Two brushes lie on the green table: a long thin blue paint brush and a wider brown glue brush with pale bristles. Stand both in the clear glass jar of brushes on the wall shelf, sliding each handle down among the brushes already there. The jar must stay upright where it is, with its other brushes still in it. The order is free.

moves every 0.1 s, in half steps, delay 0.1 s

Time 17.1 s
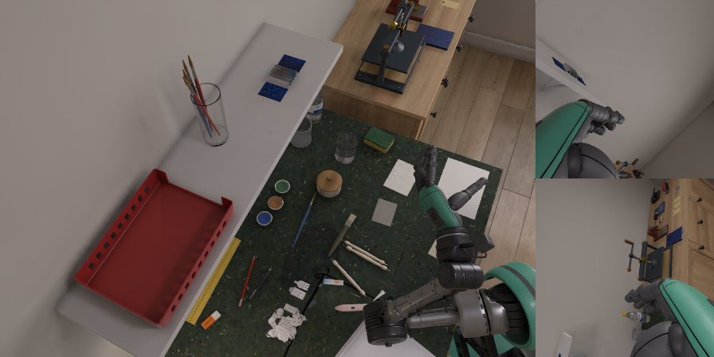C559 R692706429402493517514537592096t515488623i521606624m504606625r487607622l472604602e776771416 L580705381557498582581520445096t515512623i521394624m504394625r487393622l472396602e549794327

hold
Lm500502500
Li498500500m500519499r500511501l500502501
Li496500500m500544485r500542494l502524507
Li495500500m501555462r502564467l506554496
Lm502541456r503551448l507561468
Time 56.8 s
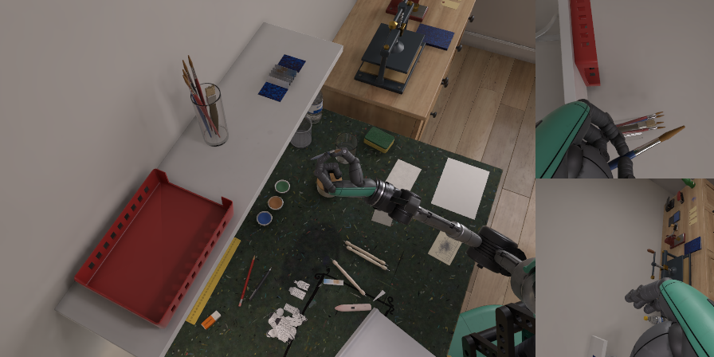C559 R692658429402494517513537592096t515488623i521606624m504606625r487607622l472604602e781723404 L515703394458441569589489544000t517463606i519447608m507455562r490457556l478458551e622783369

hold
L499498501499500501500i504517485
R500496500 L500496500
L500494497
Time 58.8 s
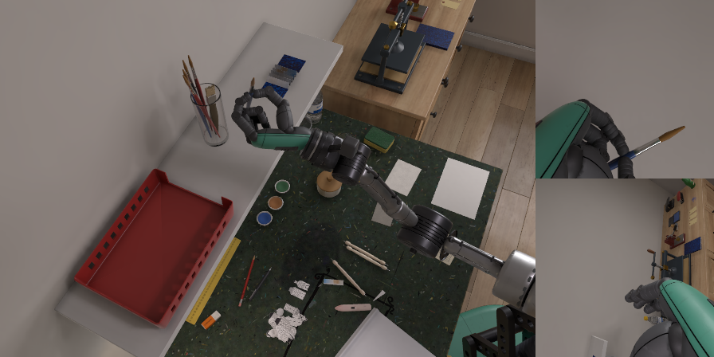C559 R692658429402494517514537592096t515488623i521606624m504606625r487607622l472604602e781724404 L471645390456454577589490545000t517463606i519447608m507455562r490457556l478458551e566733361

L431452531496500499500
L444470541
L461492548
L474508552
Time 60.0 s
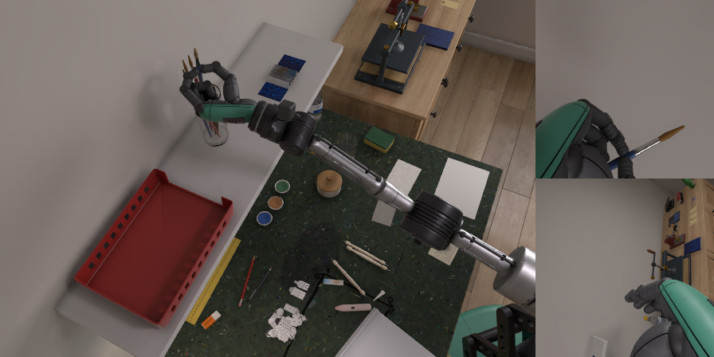C559 R692658429402494517514537592096t515488623i521606624m504606625r487607622l472604602e781724404 L454655408454463581588490546000t517463606i519447608m507455562r490457556l478458551e565717357

L487550529483500489500
L490552526484500491500
L492550520485500492500
L494550516487500494500t503487495
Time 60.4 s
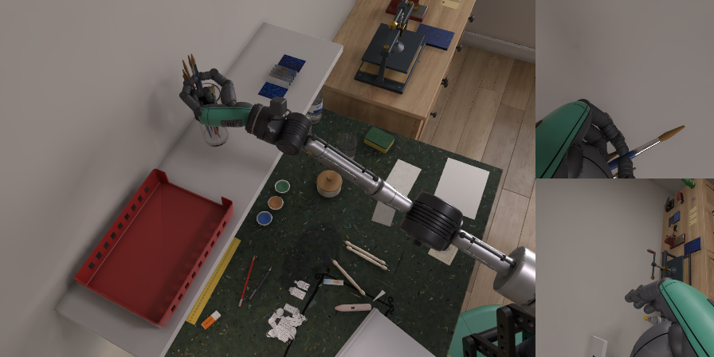C559 R692658429402494517514537592096t515488623i521606624m504606625r487607622l472604602e781724404 L451665413452474584588489547000t517463606i519447608m507455562r490457556l478458551e564717356

L496544510491500495500
L497534506494500497500
L500520503
L500508500
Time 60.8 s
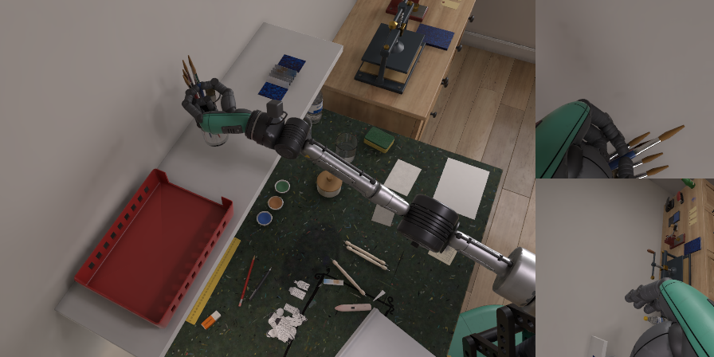C559 R692658429402494517514537592096t515488623i521606624m504606625r487607622l472604602e781724404 L450673415451480585587489547000t518463606i519447608m507455562r490457556l478458551e564722358

hold
hold
hold
Lt501489496i503515488
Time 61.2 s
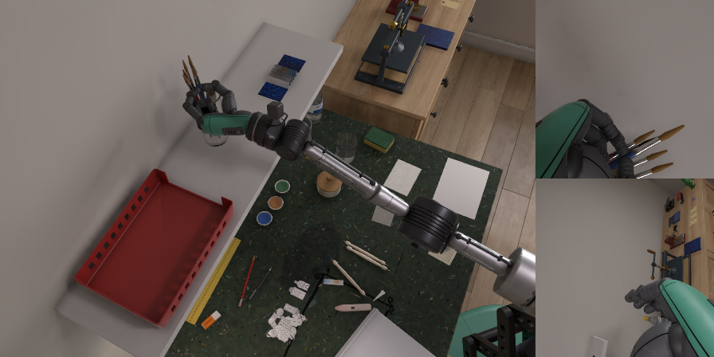C559 R692658429402494517514537592096t515488623i521606624m504606625r487607622l472604602e781724404 L451673415451480585587489547000t518464606i519448608m507455562r490457556l478458551e564722358

Lt500496499i501506496
Lt500501500i500499500
Lt500501500
Lt500502500i500498500
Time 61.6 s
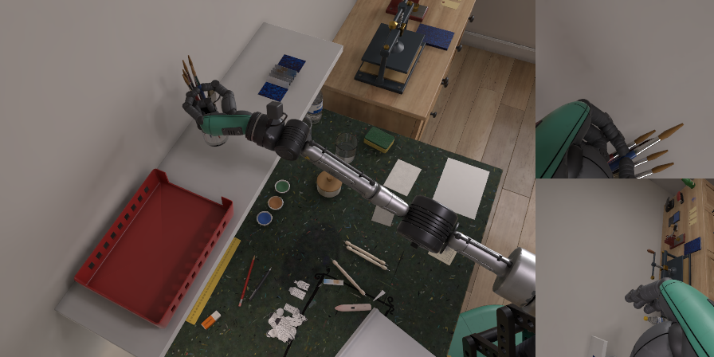C559 R692658429402494517514537592096t515488623i521606624m504606625r487607622l472604602e781724404 L451674415451480585587489547000t518465607i519446608m507455562r490457556l478458551e564722358

Lt500502501i500498500
Lt499505499i499494499m500500501r500501501l500500501
Lt498511499i498487499m500501505r500502503l501502503
Lt497517499i498484500m500501506r500504505l500501503
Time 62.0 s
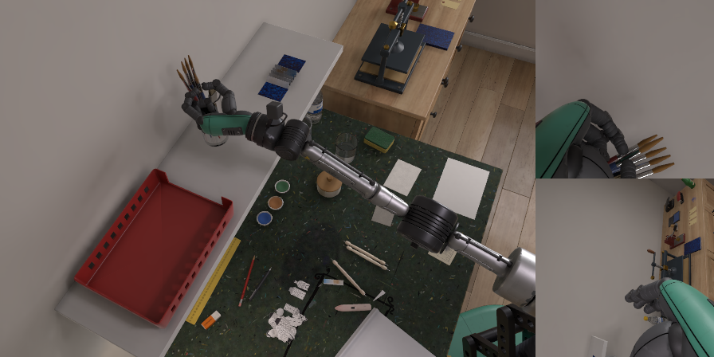C559 R692658429402494517514537592096t515488623i521606624m504606625r487607622l472604602e781724404 L451674415451481585587489548008t518471606i518439608m507455564r490458557l478459552e564722358

Lt496515500m499500506r500502506l500502505
Lt497512499i499494500m499500506
Lt498506498m500500505l500500503
R500500500 Lt500503498m500501504r500500502l501500502
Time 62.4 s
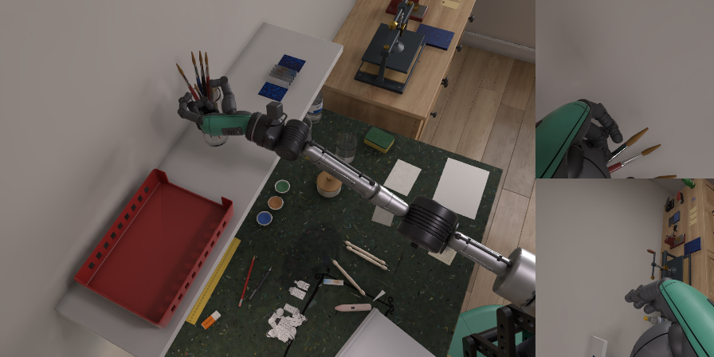C559 R692658429402494517514537592096t515488623i521606624m504606625r487607622l472604602e781724404 L450674415451480585587489548028t516485607i517428608m506456571r490460563l478461557e564722358

Lm500500502r500500502
Lt500501497r500500502
Lt500501497r500500502l500500501
Lt500500497
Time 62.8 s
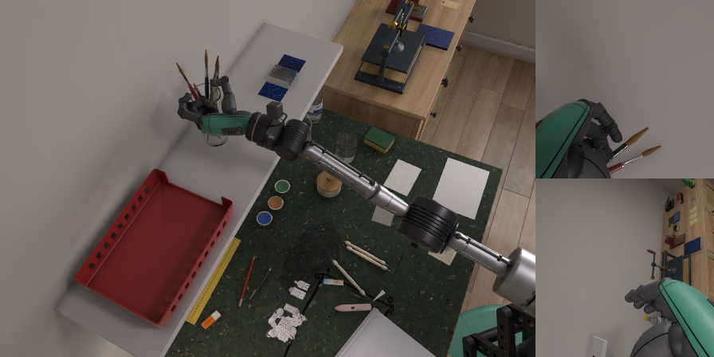C559 R692658429402494517514537592096t515488623i521606624m504606625r487607622l472604602e781724404 L451674415451480585587489548027t516484607i517427608m506456574r490460565l479461559e564722358

Lt501501497
Lt500501497
Lt500501498
hold
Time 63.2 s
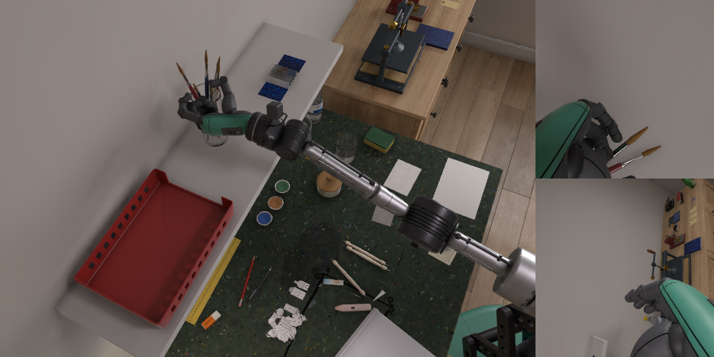C559 R692658429402494517514537592096t515488623i521606624m504606625r487607622l472604602e781724404 L451674415451480585587489547025t517482606i517427608m506456574r490460566l478461559e564722358

Lt500502498
hold
L501494499504500501500
L503490497510500504500
L503484497515500508500t499501500
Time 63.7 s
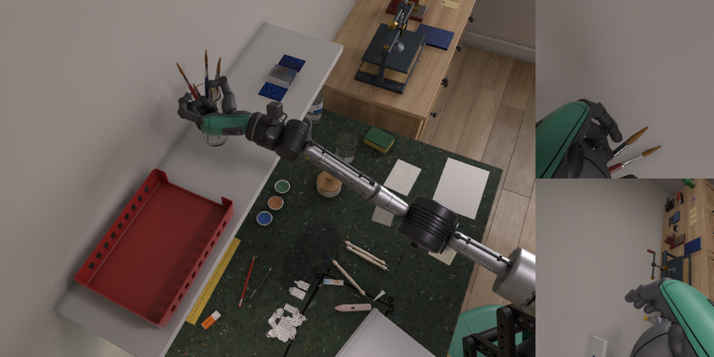C559 R692658429402494517514537592096t515488623i521606624m504606625r487607622l472604602e781724404 L451673415451479585587489547025t517482606i517427608m506456574r490460566l478460559e564723358

L503480494517500511500t500499500
L503476494520502510500t500497500
L503476494522502512500
L503476494522500512500
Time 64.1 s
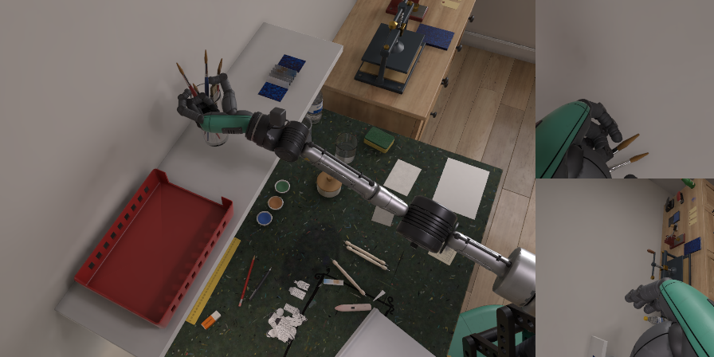C559 R692658429402494517514537592096t515488623i521606624m504606625r487607622l472604602e781724404 L451669414454465582589489545023t517480606i517427608m506456574r490460566l478460559e564723358

L503478494520498510500
L503478494520500510500
L503478494520500510500
L507478490519500512500
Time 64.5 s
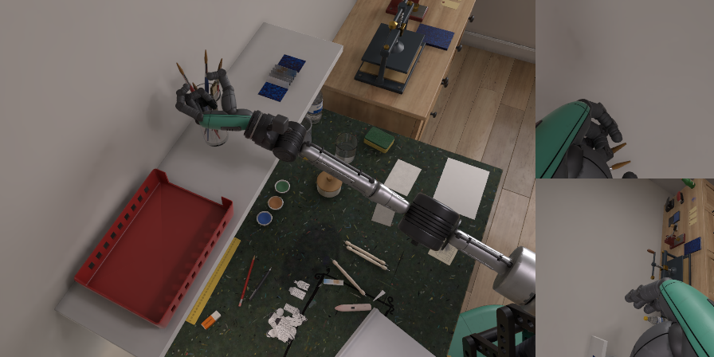C559 R692658429402494517514537592096t515488623i521606624m504606625r487607622l472604602e781724404 L452663412457448574589490544022t517479606i517427608m506456574r490460566l478460559e565719358

L512484487516500509500
L521494471512498505500
L535500464506500503500
L553504454
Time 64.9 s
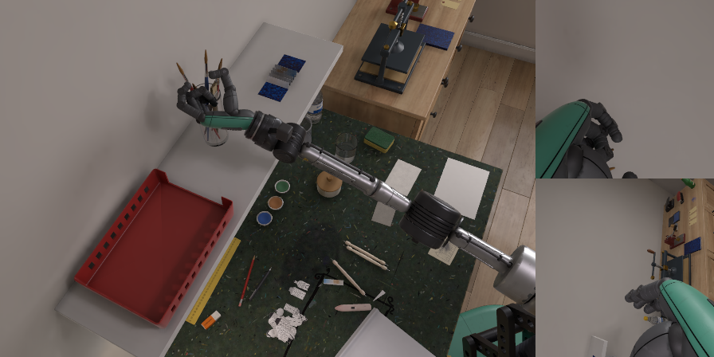C559 R692658429402494517514537592096t515488623i521606624m504606625r487607622l472604602e781724404 L455661408459441569589490544022t517479606i517427608m506456574r490460566l478460559e566730360

L567508442501502501500
L573508432
L572508433
L558506445
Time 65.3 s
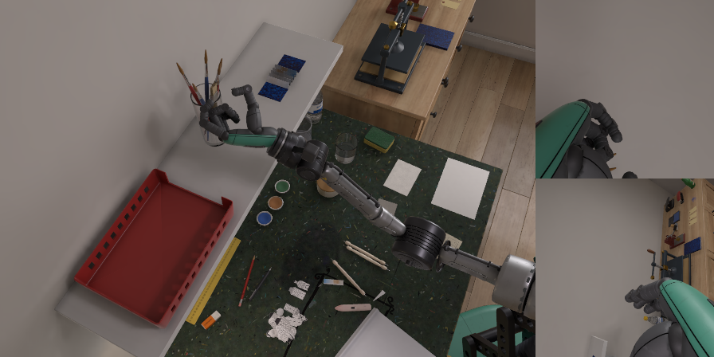C559 R692658429402494517514537592096t515488623i521606624m504606625r487607622l472604602e781724404 L470662395460440569590490543022t517479606i517427608m506456574r490460566l478460559e566752355

L542506460e502544474
L523504475
hold
hold
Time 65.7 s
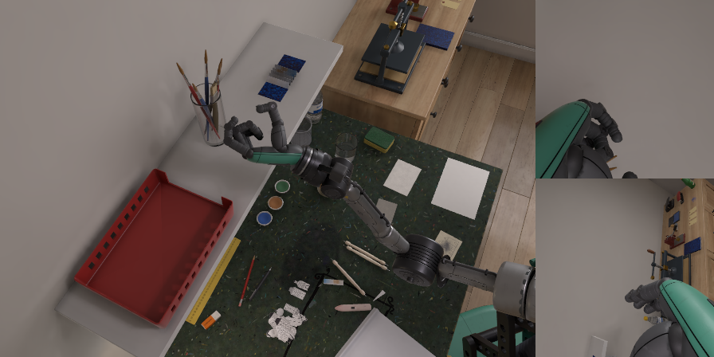C559 R692658429402494517514537592096t515488623i521606624m504606625r487607622l472604602e781724404 L476663389460440569590491543022t517479606i517427608m506456574r490460566l478460559e566758352

hold
hold
hold
hold
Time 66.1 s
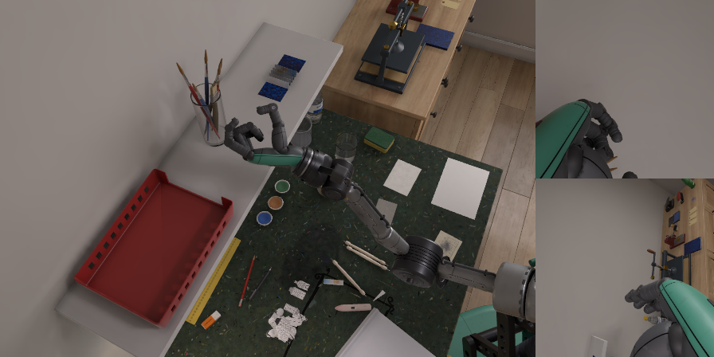C559 R692658429402494517514537592096t515488623i521606624m504606625r487607622l472604602e781724404 L476663389460440569590491543022t517479606i517427608m506456574r490460566l478460559e566758352

hold
hold
hold
hold
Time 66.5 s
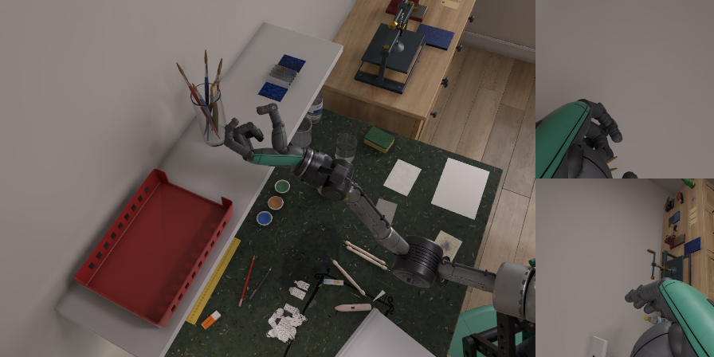C559 R692658429402494517514537592096t515488623i521606624m504606625r487607622l472604602e781724404 L476663389460440569590491543022t517479606i517427608m506456574r490460566l478460559e566758352

hold
hold
hold
hold
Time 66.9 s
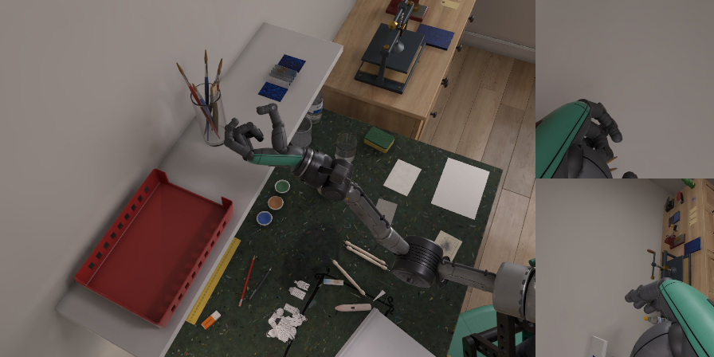C559 R692658429402494517514537592096t515488623i521606624m504606625r487607622l472604602e781724404 L476663389460440569590491543022t517479606i517427608m506456574r490460566l478460559e566758352

done
